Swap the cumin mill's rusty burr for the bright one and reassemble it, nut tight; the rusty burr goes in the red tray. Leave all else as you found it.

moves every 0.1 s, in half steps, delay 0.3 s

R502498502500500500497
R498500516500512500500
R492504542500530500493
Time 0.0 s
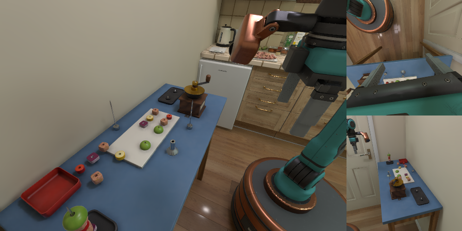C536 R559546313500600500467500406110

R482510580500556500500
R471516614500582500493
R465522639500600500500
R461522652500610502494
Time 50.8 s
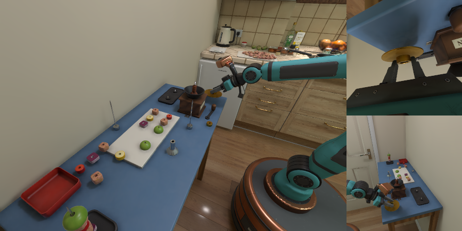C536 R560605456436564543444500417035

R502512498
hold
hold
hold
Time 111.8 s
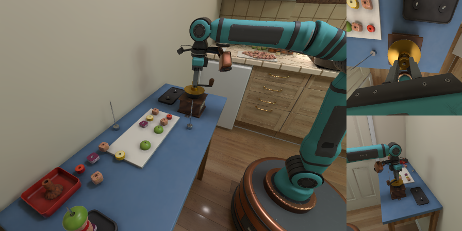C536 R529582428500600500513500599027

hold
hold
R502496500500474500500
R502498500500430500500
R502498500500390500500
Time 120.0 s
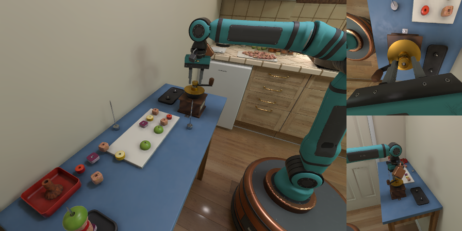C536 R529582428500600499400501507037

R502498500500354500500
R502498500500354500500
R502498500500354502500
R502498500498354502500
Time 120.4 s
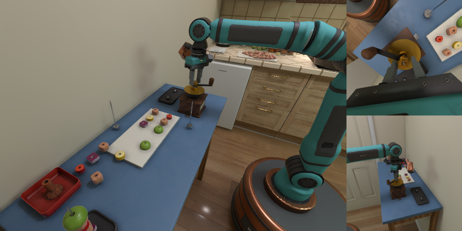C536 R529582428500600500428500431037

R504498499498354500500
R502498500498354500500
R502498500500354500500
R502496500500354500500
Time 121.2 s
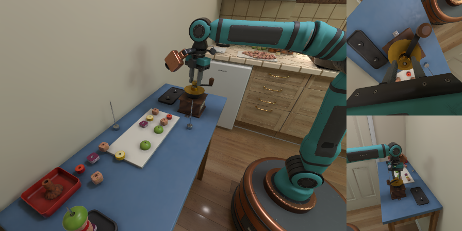C536 R529582428500600500575500434037

R502498500500362500463
R502498500500400500500
hold
hold
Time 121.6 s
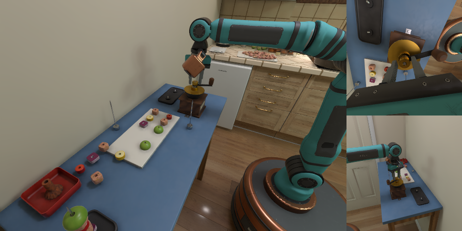C536 R529582428500600500599500511037

R500498500500504500500
R500498500500546500500
R500498500500590500500
R500498500500626500500
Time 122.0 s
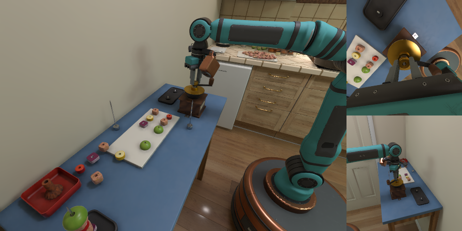C536 R529582428500600500585500553027

R500498498500640500500
R500498498500646500500
R500498498500646500500
R500498498500648500500
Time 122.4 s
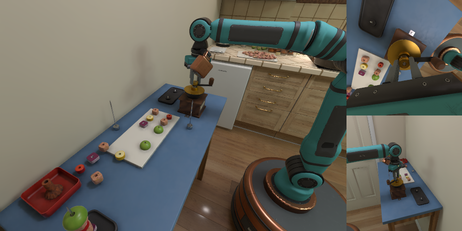C536 R529582428500600500598500517027

R500498500500648500500
R500498500500648500500
R500498500500648500500
R500498500500648500500
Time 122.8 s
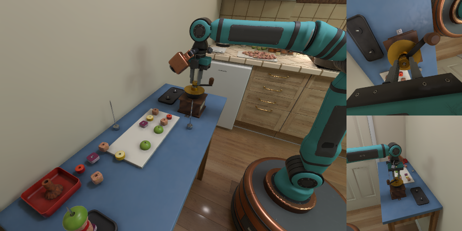C536 R529582428500600500580500440027

R500498500500648500500
R500498500500646500500
R500498500500646500500
R500498500500648500500
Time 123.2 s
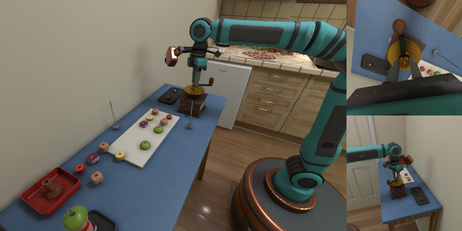C536 R529582428500600500511500401027

R500498500500648500500
R500498500500648500500
R500498500500648500500
R500498500500648500500
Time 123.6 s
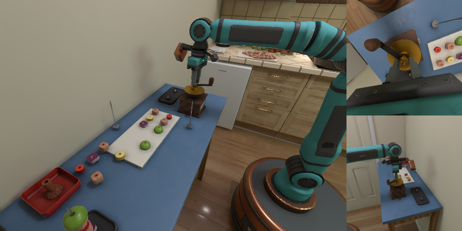C536 R529582428500600500435500424027

R500498500500648500500
R500498500500648500500
R500498500500648500500
R500498500500646500500
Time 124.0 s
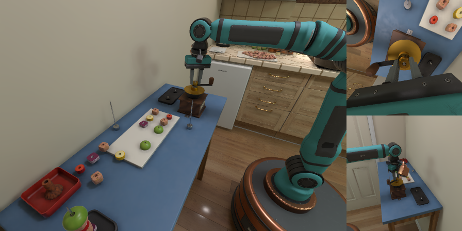C536 R529582428500600500400500497027

R500498500500640500500
R500498500500602500500
hold
R502498502500526500500
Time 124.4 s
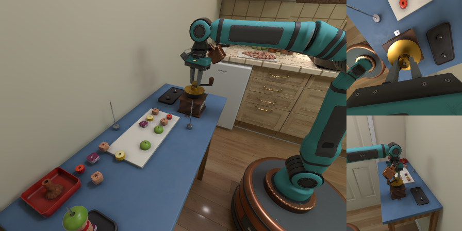C536 R529582428500600500423500563027

hold
hold
hold
R502498500500548500500
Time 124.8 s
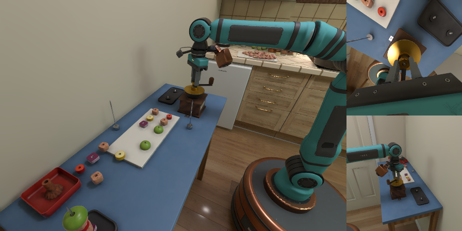C536 R529582428500600500465500594026

R502498500500582500500
R502498500500582500500
hold
hold
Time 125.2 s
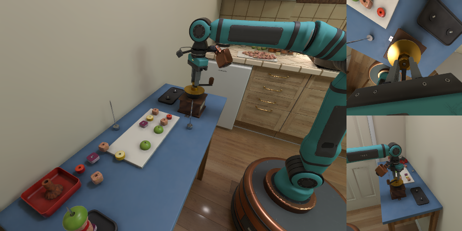C536 R529582428500600500466500594026

R502498500500506500500
hold
hold
hold
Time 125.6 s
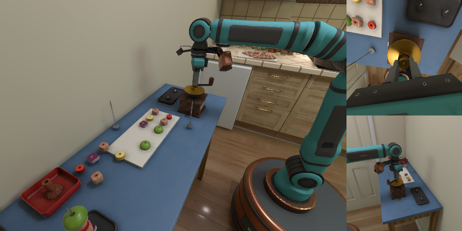C536 R529582428500600500504500600026

R502498500500500500518
hold
hold
hold
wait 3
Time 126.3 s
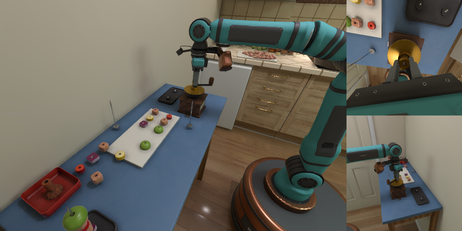C536 R529582428500600500505500600026

hold
R502482500500500500507
R502458500
R502428500500500500511
R502404500
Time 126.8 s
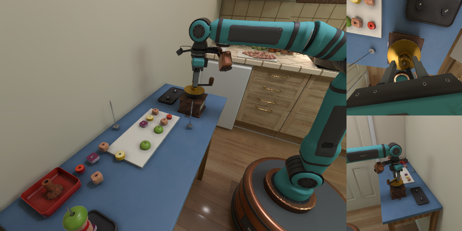C536 R529582428500600500505500600044

R502398500500500500507
R502404500
R502426500
hold
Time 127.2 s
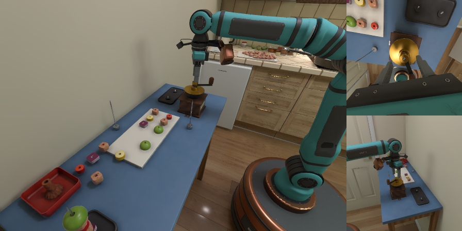C536 R529573428500600500505500600062

R504480497
hold
R502496498
R502496500
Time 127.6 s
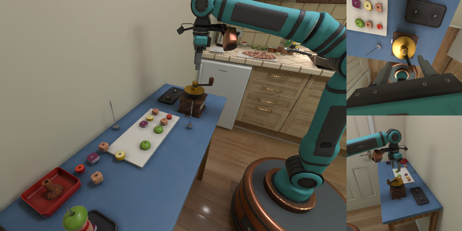C536 R529560428500600500505500600069

hold
hold
hold
hold
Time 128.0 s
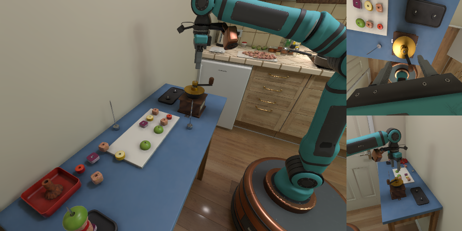C536 R529560428500600500505500600069

hold
hold
hold
hold
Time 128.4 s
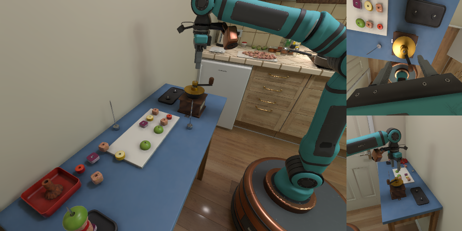C536 R529560428500600500505500600069

hold
hold
hold
hold
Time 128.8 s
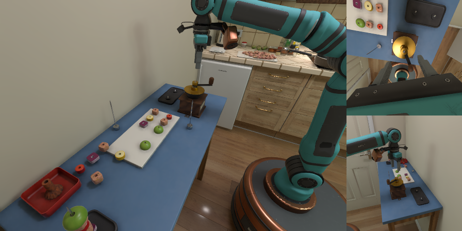C536 R529560428500600500505500600069

done
